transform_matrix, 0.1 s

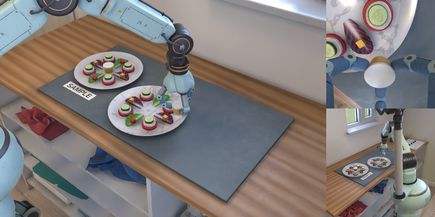R 483 -382 77, 1 -2 -100, 49 -87 2, 36, tips 0 -27 132, 22 13 132, -22 13 132. Base. Camera -258 -955 829, 59 51 -63, 64 -76 -2
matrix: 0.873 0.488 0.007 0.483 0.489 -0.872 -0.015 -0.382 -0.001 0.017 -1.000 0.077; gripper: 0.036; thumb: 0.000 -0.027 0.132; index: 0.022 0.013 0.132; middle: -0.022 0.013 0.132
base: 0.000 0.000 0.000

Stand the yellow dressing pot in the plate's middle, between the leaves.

matrix: 0.873 0.488 0.001 0.472 0.488 -0.873 -0.007 -0.320 -0.003 0.007 -1.000 0.076; gripper: 0.021; thumb: 0.000 -0.024 0.131; index: 0.018 0.011 0.130; middle: -0.019 0.011 0.131
